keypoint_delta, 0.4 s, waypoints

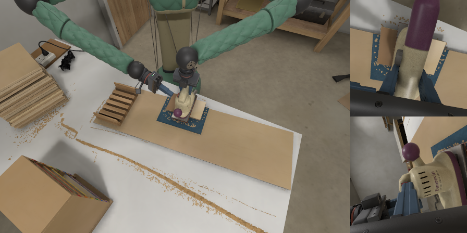R -43 699 525, 81 22 -54, -19 97 12, 0. L 32 711 549, 0 100 0, 93 0 -35, 34. Base. Camera 1669, -3 87 49, 100 3 0

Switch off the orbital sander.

R491498503499500500500500500 L491505505491500504510499497 B500500500
